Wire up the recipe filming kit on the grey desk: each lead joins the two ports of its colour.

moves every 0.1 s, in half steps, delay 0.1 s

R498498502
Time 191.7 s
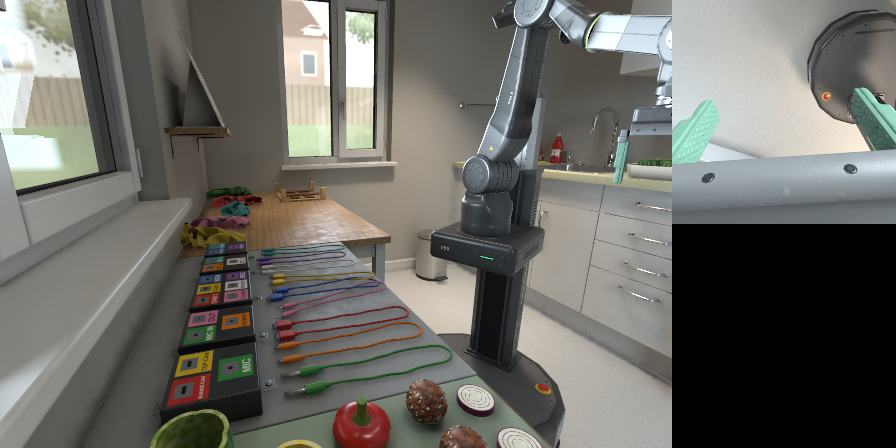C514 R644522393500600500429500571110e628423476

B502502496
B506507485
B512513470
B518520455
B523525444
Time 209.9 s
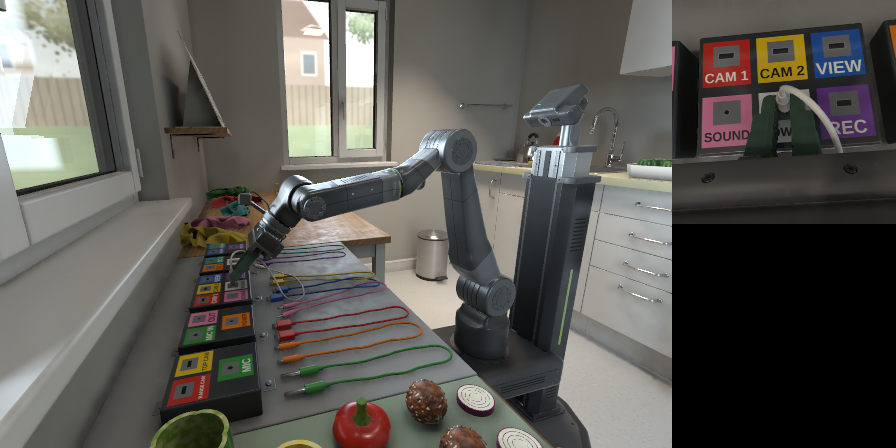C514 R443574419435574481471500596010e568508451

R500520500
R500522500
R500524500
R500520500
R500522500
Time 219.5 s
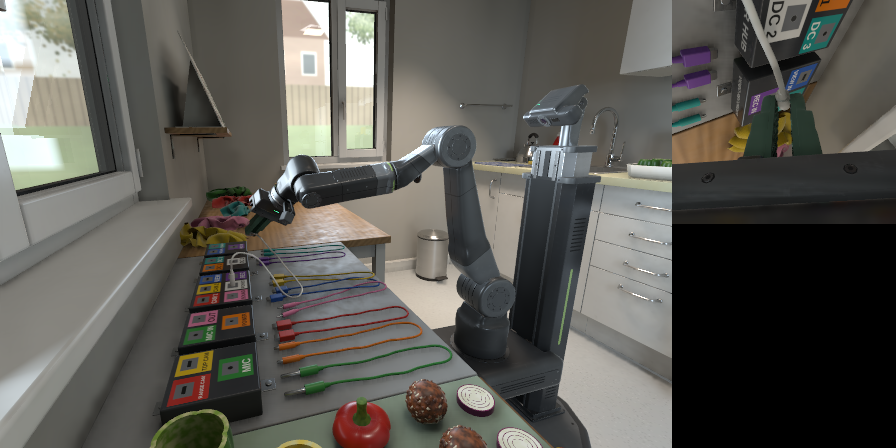C514 R440559466431569520430442458010e572505460

R489478486431544511500
R489484488430544507500
R489486488429544505500
R489490486429546501500
R491494486430546497500
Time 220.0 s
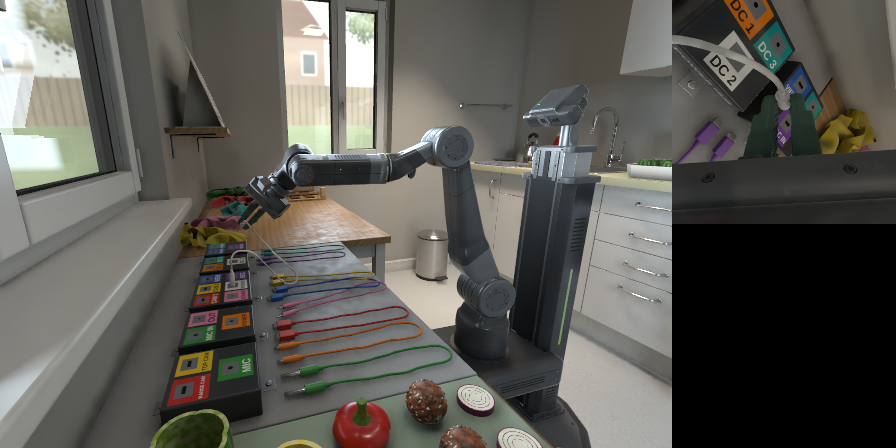C514 R437555462430571502433433532010e570506462

R489502488431548493500
R489508488432548490500
R489518486434548488500
R489528486437546485500
R489544488452534486500
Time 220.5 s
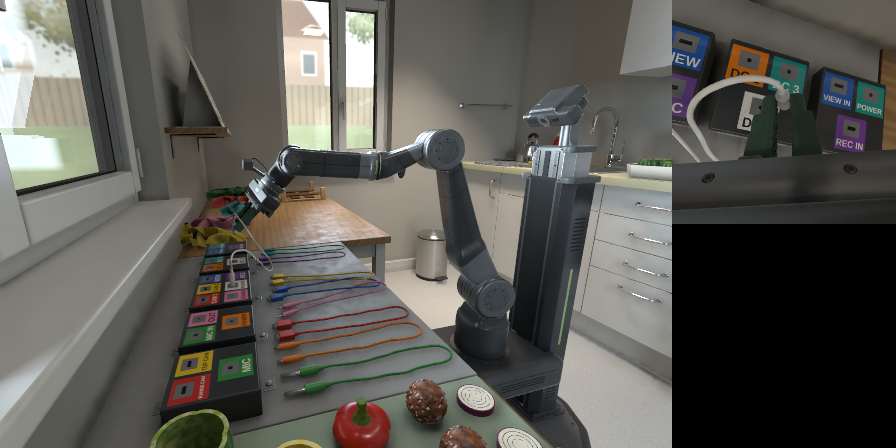C514 R434557459434574488454473585010e565508462

R494552491467522491500
R499546494485512495500
R500532498496504499500
R502516500
hold
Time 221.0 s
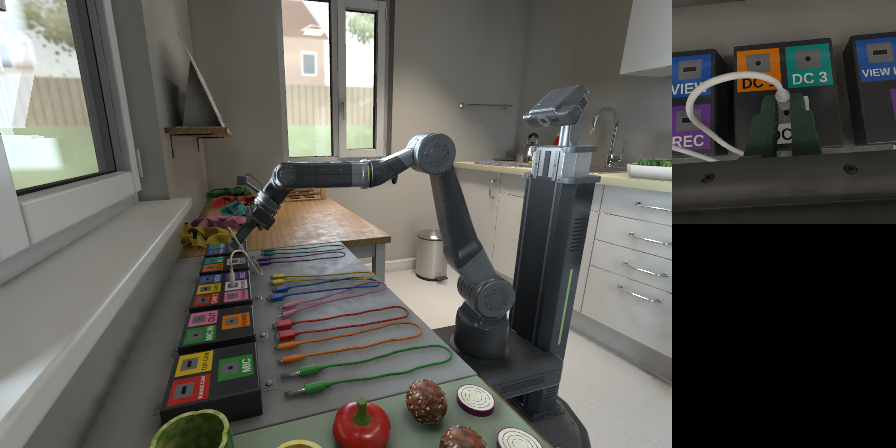C514 R432569457436575480471500596010e561510463

hold
hold
hold
R502502500
R502508500
R502510500
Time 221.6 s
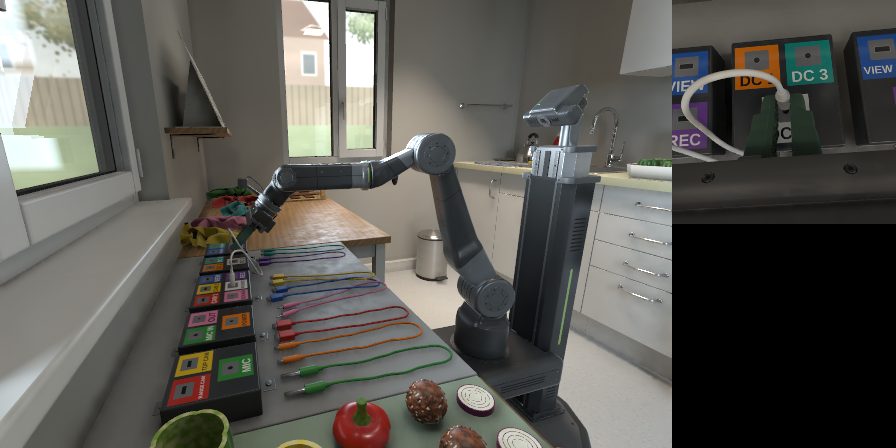C514 R432570457436575481471500596010e561510463

R502508500
R502508500
R502508500
R502508500
R502508500
